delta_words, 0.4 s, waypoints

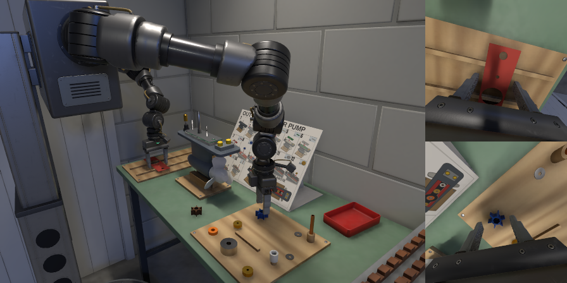R 146 514 814, 0 100 0, 16 0 -99, 58. L -277 540 1241, 0 100 0, -82 0 -57, 74. Base. Camera 560, -1 34 94, 100 3 0

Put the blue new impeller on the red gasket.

R right 0 L right 0 close 24 B500500500
